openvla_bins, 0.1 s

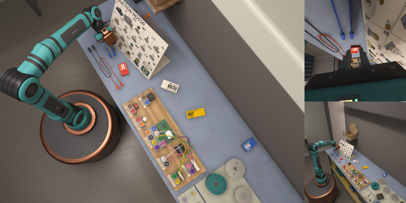R -249 -334 1306, 39 68 63, 80 -58 14, 25. Base. Camera 1268, -1 -23 -97

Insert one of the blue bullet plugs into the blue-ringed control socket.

128 128 128 128 128 128 57 128 128 128
